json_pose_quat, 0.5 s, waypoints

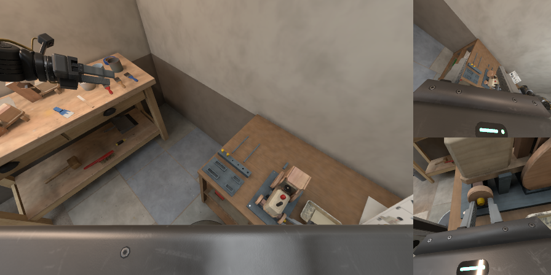R 203 -371 818, 60 63 -50, 72 -69 0, 26. L 557 316 1334, 44 -75 -50, -43 -66 61, 70. Base. Head 0 55. Camera 122 0 1622, 57 0 -82, 0 -100 0
{"right": {"position": [0.203, -0.371, 0.818], "rotation": [0.199, -0.796, -0.340, -0.460], "gripper": 0.026}, "left": {"position": [0.557, 0.316, 1.334], "rotation": [0.398, 0.858, -0.111, 0.305], "gripper": 0.070}, "base": [0.000, 0.000, 0.000], "head": [-0.002, 0.959]}

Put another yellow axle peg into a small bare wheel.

{"right": {"position": [0.190, -0.382, 0.820]}}
